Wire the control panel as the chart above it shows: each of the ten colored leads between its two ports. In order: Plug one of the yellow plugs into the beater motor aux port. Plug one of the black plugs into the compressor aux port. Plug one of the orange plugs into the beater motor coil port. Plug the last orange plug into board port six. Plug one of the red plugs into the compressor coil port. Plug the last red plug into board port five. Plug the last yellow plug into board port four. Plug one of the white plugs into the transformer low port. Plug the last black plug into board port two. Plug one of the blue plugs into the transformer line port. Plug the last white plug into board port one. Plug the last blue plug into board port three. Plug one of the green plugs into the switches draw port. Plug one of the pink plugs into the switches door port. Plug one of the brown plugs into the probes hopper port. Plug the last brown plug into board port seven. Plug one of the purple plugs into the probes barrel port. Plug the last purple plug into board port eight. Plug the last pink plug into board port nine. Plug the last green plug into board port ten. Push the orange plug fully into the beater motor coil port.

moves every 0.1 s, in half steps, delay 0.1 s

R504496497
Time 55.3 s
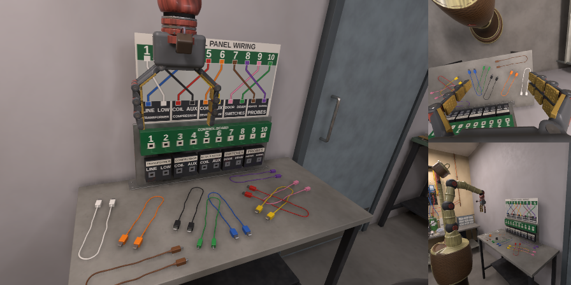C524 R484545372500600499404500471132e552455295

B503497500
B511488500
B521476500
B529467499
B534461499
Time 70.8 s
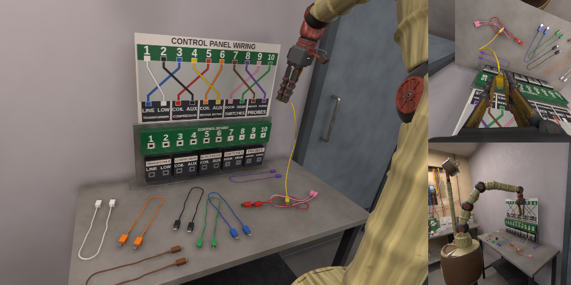C524 R570546480485598516428500431018e580467365

hold
hold
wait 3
R501486496
R501472494500502500500
R498450490500508500500
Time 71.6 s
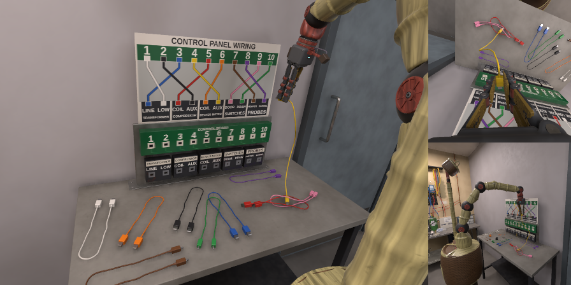C524 R570545480485598516428500431018e580467364

R497430484500516500500
R497412482500524500500
R497404482500530500500
R497400482500532500500
R497402482500532500500
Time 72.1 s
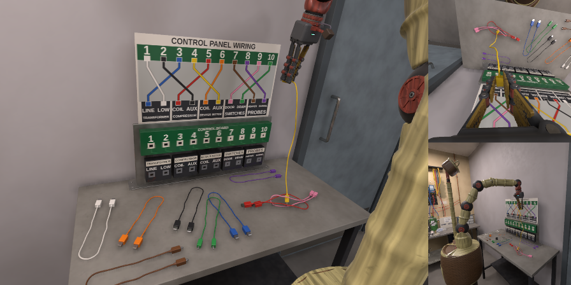C524 R569523477489598519414500448018e579464359

R497414484500524500500
R498432488500514500500
R501456492500506500500
R501472494
R501484496
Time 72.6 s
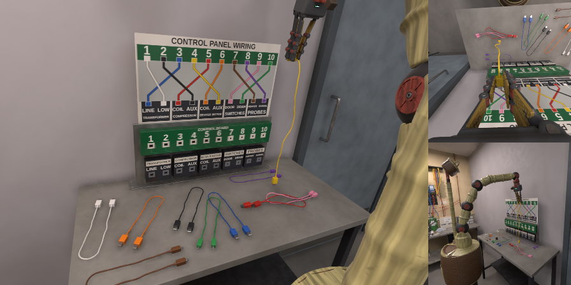C524 R569508474492598520409501460018e578463358

R499492496
hold
hold
hold
hold
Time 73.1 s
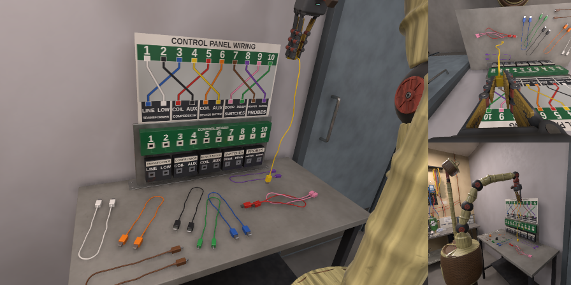C524 R569507474492598520409501459018e578463358

hold
hold
hold
hold
hold
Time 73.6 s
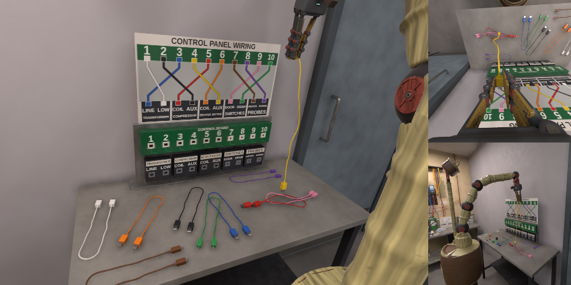C524 R569507474492598520409501459018e578463358

hold
hold
hold
hold
hold
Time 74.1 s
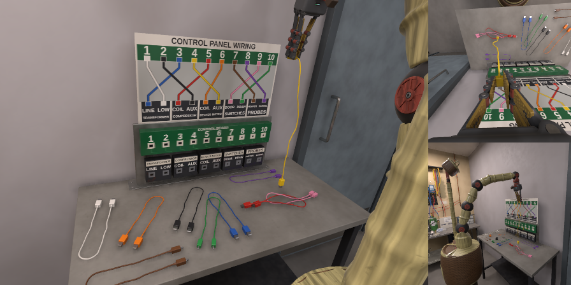C524 R569507474492598520409501459018e578463358

hold
hold
hold
hold
hold
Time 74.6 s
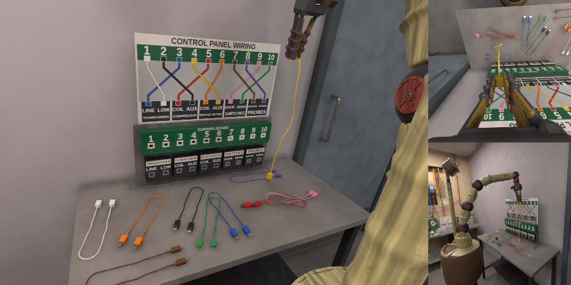C524 R569507474492598520409501459018e578463358

hold
hold
hold
hold
hold
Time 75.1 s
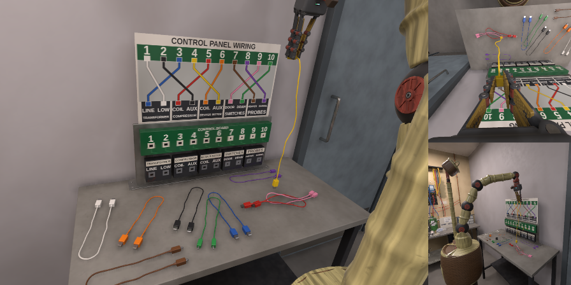C524 R569507474492598520409501459018e578463358

hold
hold
hold
hold
hold
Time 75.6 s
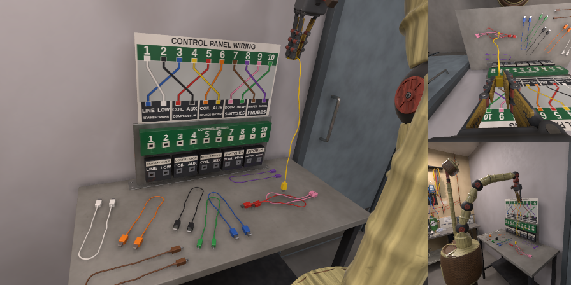C524 R569507474492598520409501459018e578463358

hold
hold
hold
hold
hold
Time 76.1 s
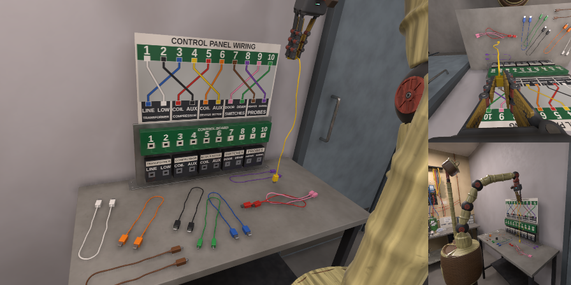C524 R569507474492598520409501459018e578463358

hold
hold
hold
hold
hold
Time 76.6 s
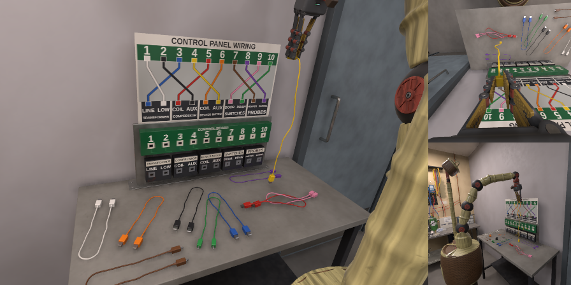C524 R569507474492598520409501459018e578463358

hold
hold
hold
hold
hold
